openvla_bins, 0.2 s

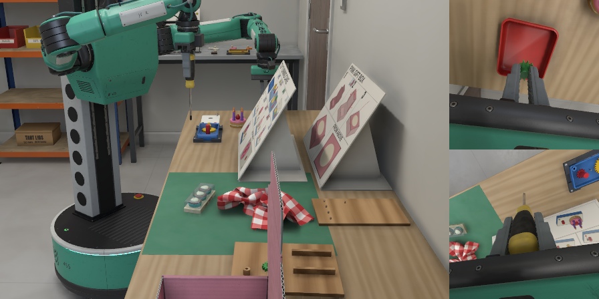R -106 -232 1596, 0 94 33, 25 -32 91, 29. L 158 -202 2063, 1 94 34, -100 0 3, 12. Base. Camera 582, -1 -94 -34

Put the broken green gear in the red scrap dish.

128 128 128 128 128 128 2 128 147 133 128 128 128 1 128 128 128
